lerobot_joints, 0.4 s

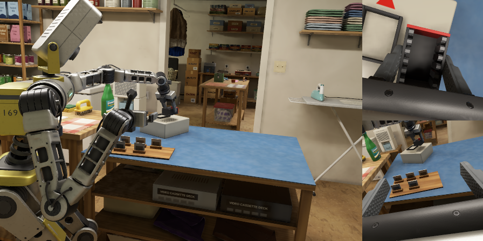R joints 9 19 16 139 -89 78 -27, 356 -119 1046, 39 92 -7, 92 -39 1, 110. L joints 103 55 -110 56 81 -66 -133, 593 550 932, 35 33 -88, 69 -73 0, 59. Torso joints 340. Base. Camera 262 -1207 1280, 22 95 -22, 98 -21 5
{"right_j1.pos": 9.4, "right_j2.pos": 18.7, "right_j3.pos": 15.6, "right_j4.pos": 139.1, "right_j5.pos": -88.7, "right_j6.pos": 78.2, "right_j7.pos": -26.6, "right_grip.pos": 100, "left_j1.pos": 102.8, "left_j2.pos": 55.2, "left_j3.pos": -109.8, "left_j4.pos": 55.5, "left_j5.pos": 80.7, "left_j6.pos": -65.7, "left_j7.pos": -132.7, "left_grip.pos": 53, "t1.pos": 340.2, "forward.pos": 0.0, "left.pos": 0.0, "turn_left.pos": 0.0}

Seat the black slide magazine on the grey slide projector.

{"right_j1.pos": 9.3, "right_j2.pos": 18.7, "right_j3.pos": 15.7, "right_j4.pos": 139.0, "right_j5.pos": -88.7, "right_j6.pos": 78.2, "right_j7.pos": -26.6, "right_grip.pos": 100, "left_j1.pos": 102.1, "left_j2.pos": 55.4, "left_j3.pos": -108.8, "left_j4.pos": 53.1, "left_j5.pos": 82.4, "left_j6.pos": -64.4, "left_j7.pos": -138.6, "left_grip.pos": 50, "t1.pos": 340.2, "forward.pos": 0.0, "left.pos": 0.0, "turn_left.pos": 0.0}
